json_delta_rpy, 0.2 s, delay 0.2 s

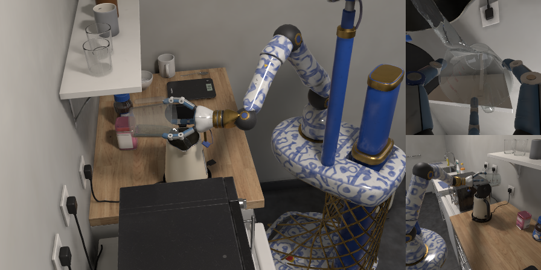R 328 569 314, 87 49 -8, -32 67 67, 111, tips 0 -63 147, 56 35 147, -53 34 147. Camera -639 1542 1290, 51 -60 -61, -78 -62 -4

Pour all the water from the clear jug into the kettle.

{"arm": {"position": {"x": -2.8, "y": -2.5, "z": 0.9}, "rotation": {"roll": 1.7, "pitch": -2.2, "yaw": 0.0}, "grip": 0.68, "middle": {"middle_x": -0.9, "middle_y": 1.4, "middle_z": 0.0}}}
